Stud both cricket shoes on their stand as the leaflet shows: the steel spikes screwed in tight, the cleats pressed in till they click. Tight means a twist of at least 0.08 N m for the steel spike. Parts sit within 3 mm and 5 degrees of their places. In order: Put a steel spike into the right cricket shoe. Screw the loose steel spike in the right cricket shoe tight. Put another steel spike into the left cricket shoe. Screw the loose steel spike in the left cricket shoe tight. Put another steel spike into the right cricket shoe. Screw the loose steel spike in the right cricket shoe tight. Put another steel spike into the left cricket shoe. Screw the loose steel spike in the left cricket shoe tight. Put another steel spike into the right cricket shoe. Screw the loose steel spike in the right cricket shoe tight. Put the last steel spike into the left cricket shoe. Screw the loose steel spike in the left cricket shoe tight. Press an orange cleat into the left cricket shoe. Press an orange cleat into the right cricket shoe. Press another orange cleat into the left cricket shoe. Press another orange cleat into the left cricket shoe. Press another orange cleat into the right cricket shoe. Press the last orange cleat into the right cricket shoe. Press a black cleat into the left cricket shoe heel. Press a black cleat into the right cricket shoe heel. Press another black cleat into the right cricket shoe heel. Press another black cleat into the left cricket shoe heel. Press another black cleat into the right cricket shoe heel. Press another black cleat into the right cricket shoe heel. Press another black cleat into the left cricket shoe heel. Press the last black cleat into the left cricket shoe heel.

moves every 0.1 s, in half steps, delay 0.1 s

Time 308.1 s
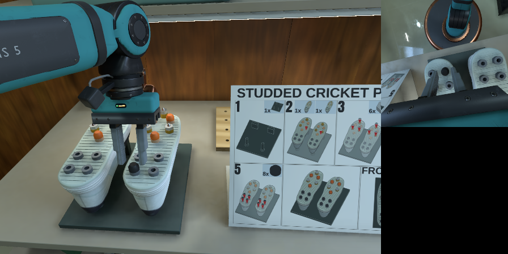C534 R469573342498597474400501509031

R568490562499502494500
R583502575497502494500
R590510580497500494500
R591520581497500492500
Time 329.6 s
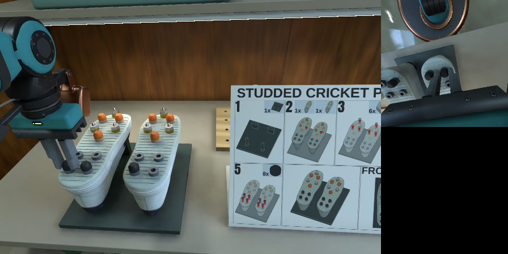C534 R435577345500600501400500509020

hold
hold
R500508500
R500514500
R500520500
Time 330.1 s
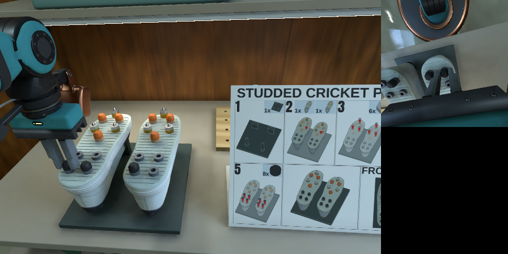C534 R435577345500600501400500509020

R500522500
R500522500
hold
R500512500
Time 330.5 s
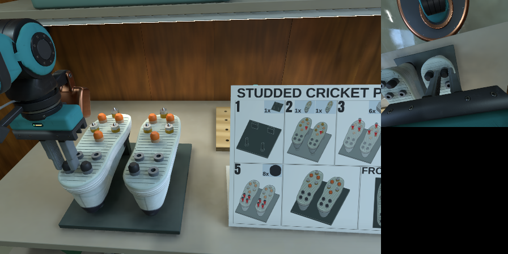C534 R435578345500600501400500509020

R500504500498500500504
R500498500
R500494500
R500492500
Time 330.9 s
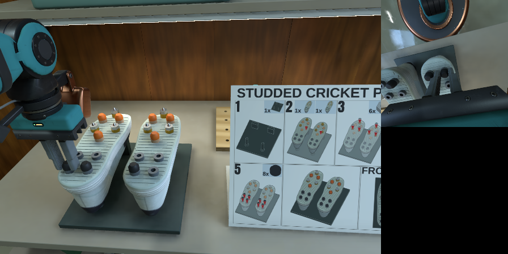C534 R435578345500600500400500510020

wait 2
R502492500500500500510
R502490500500500500506
R500492500
R500494500
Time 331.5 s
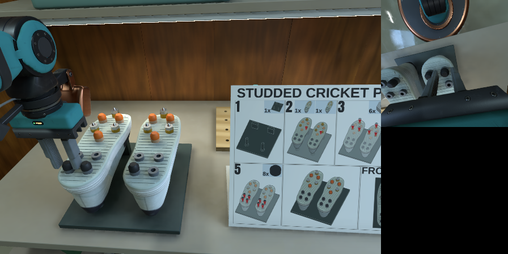C534 R435577345500600500400500509029

R500486498
R502478500500500500505
R511470511502500500500
R525470526504502500500
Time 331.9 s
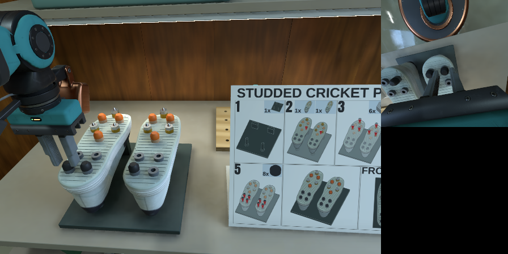C534 R435574345500600500400500509031

R547470548508502499500
R569474568512502497500
R585480582516502494500
R592486587517502494500
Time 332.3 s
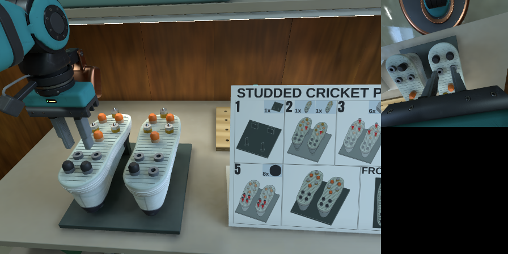C534 R443569353501600505401500511031

R594490590517502494500
R597494592517502494500
R597496591517502494500
R599498587517502494500
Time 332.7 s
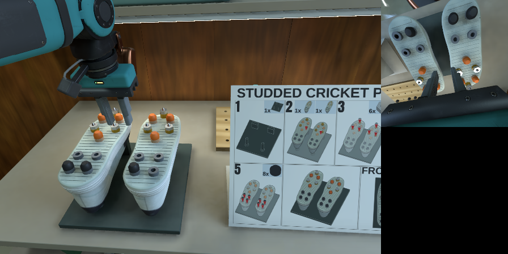C534 R460567371504599515401502512031

R599504584517500494500
R601512582517500494500
R602528573515502494500
R603542563513502494500
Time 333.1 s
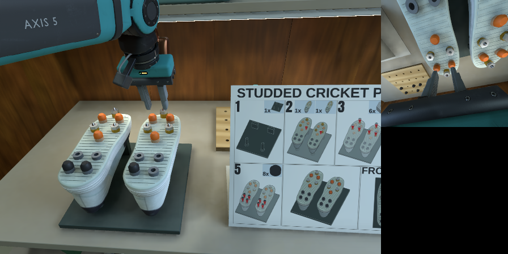C534 R479568387507596526401503513031

R601552557
R601556555
R599558557498500498500
R599556557494500497500
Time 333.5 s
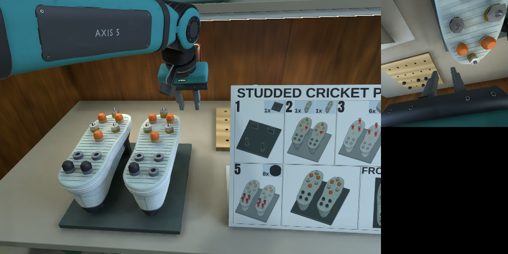C534 R498577399509595531401504514031

R599554557492500497500
R602550552494500499500
R605548546494500501500
R606544540494500501500
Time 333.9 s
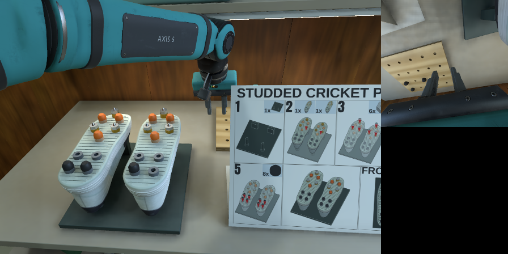C534 R518588410509596526401506514031

R610542536492498501500
R611538533492498503500
R613536534492498503500
R615532534492498503500
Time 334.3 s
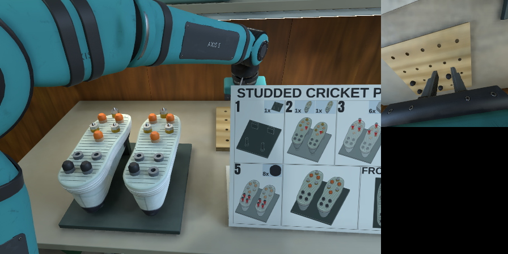C534 R539597418507597521401504512031

R613526539490496503500
R613520539489498505500
R603516539487498505500
R588512535486498503500
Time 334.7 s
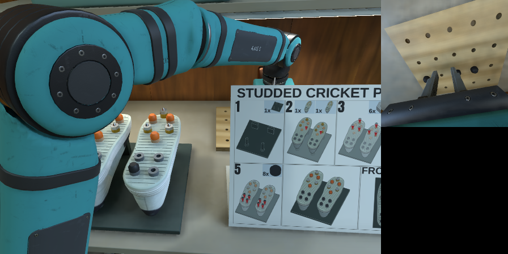C534 R561602425503599515401502510031

R565506530490498501500
R542502522494498501500
R521498510
R506496501498500500500
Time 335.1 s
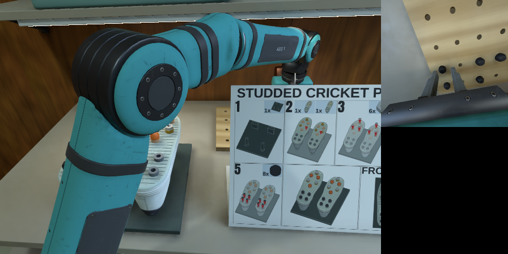C534 R575605431501600508400500509031

R500496498
hold
hold
hold
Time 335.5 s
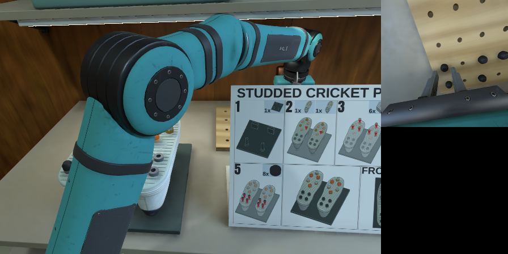C534 R576605432500600507400500509031

hold
R498494496
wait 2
R498498498
hold
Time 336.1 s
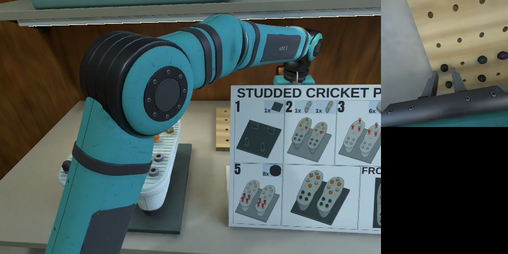C534 R576604432501600507400500509031

hold
R498506498498500500500
R498516498494500501500
R498522498492500501500
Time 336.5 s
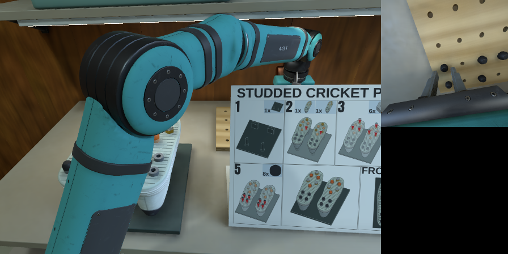C534 R576605432500600507400500509031

R500520498492500501500
R498514498494500501500
R498510498496500500500
R498504498
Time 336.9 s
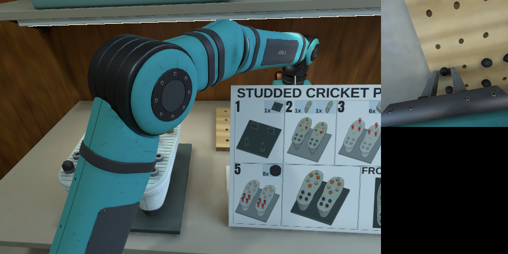C534 R576609432500600502400500509031

R500500496498500500500
R500498498498500500478
hold
hold
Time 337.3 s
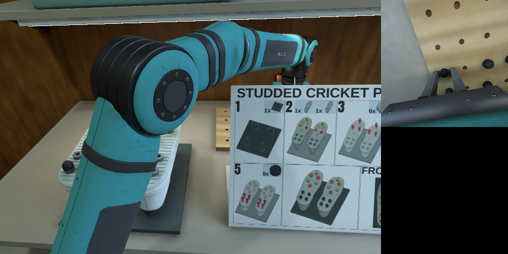C534 R576610432500600500400500509030

hold
R498494496
R498484496
R498472498
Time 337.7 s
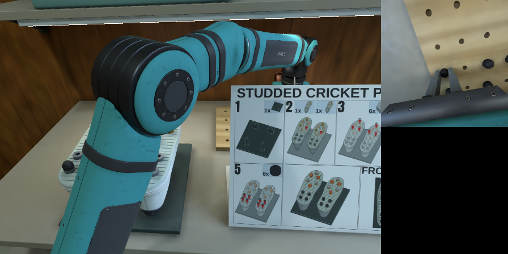C534 R576610432500600500400500509020

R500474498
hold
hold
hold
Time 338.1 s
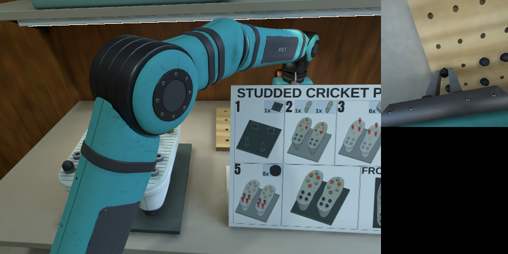C534 R576607432500600500400500509020

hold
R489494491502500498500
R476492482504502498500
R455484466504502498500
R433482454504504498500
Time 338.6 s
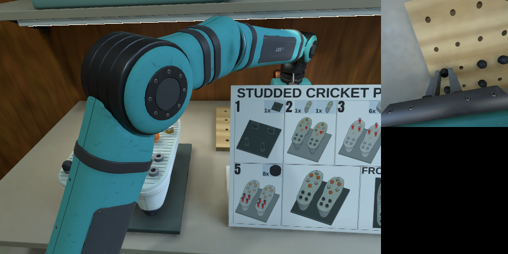C534 R573607430501600501400500510020

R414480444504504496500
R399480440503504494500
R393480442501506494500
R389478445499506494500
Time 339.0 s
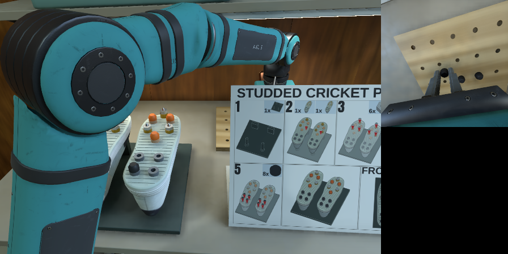C534 R557603420504600503401504512020

R388478448497506494500
R387476447495504495500
R389474446495504495500
R392470444495504495500
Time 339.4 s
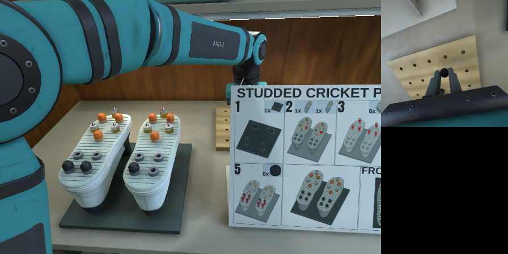C534 R536600410509600501402508516020

R397462440497504496500
R403456433498504498500
R413448424496502501500
R422442417496502503500
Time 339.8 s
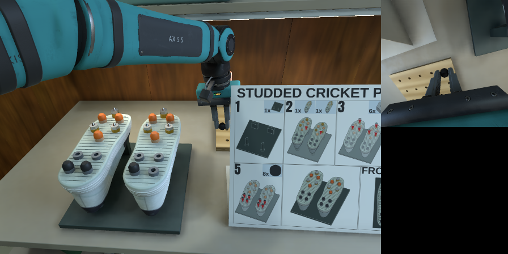C534 R516593398511599499402511518020

R431438411499500504500
R434440407499500506500
R439444404499500506500
R441448401499500506500
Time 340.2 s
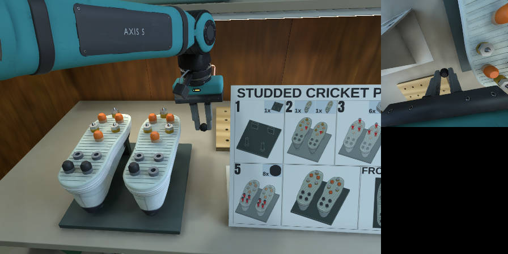C534 R503582381509600498402509518020

R442454397501500508500
R440460393501500508500
R436468394501500508500
R432476397501500506500
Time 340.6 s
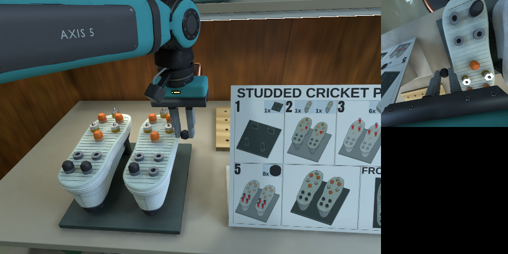C534 R492574362505600499402505518020

R438484406501500506500
R446490416501500506500
R460496438
R472498456
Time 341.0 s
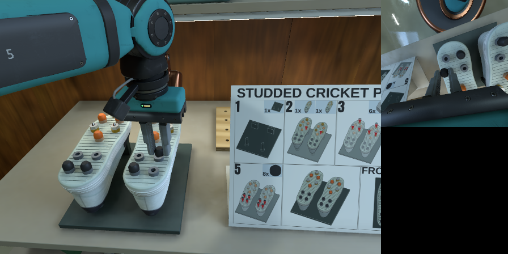C534 R480572345501600500402501518020

R486498478
hold
R502500498
hold
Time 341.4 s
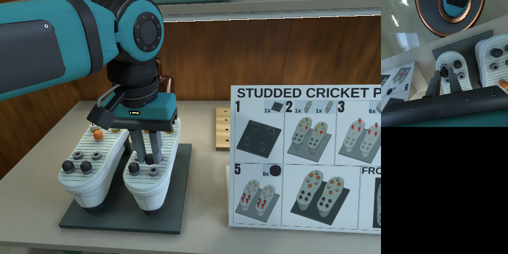C534 R478572341501600500402501518020

hold
hold
hold
R502500498
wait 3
R502506500500500502500
R502512500
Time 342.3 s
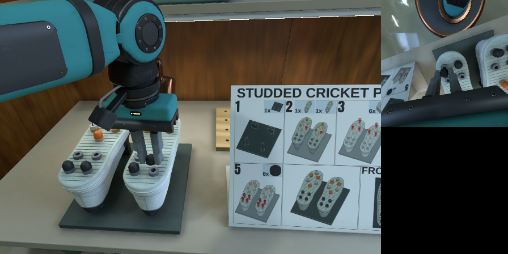C534 R478572341501600500402501518020

R502516500
R500514498
R500512498
R500510498
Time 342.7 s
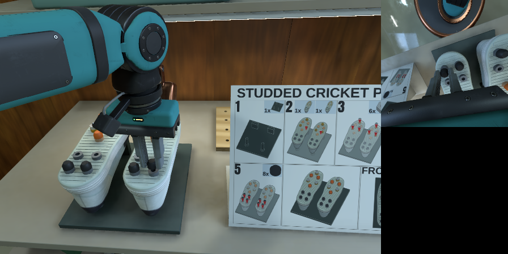C534 R478575341500600500402500518020

R502510498
R502510498
hold
hold
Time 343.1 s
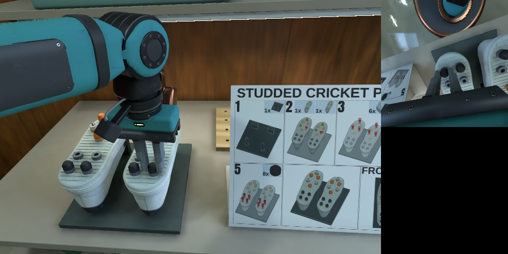C534 R478577341500600500402500518020

hold
R500508498
R500514498
R500518498
R500522498
R502522498
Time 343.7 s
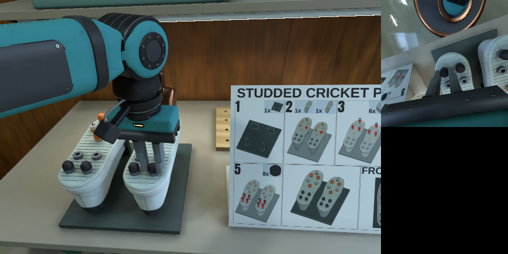C534 R478577341500600500402500518020

hold
R502512498
R502504498
R502498498500500500504
